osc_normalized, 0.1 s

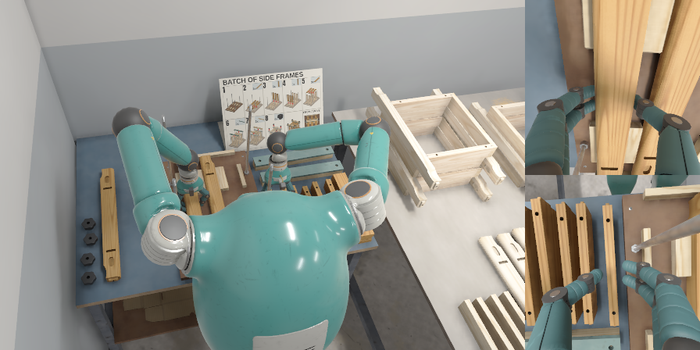R 330 -142 108, -31 1 -95, 2 100 0, 27, tips 0 -22 145, 12 22 147, -12 22 147. L 424 141 54, 0 -1 -100, 0 -100 1, 43, tips 0 32 145, 12 -28 146, -12 -29 146. Base. Camera -548 226 1360, 61 -21 -76, -25 -97 7

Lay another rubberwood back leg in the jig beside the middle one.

[0.000, 0.000, 0.000, 0.000, 0.000, 0.000, 0.57, 0.000, 0.000, 0.000, 0.000, 0.000, 0.000, 0.000, 0.000, 0.000, 0.002, -0.003, -0.012, 0.000, 0.000, 0.000, 0.55, 0.000, 0.000, 0.000, 0.000, 0.000, 0.000, 0.000, 0.000, 0.000, 0.000, 0.000, 0.000]
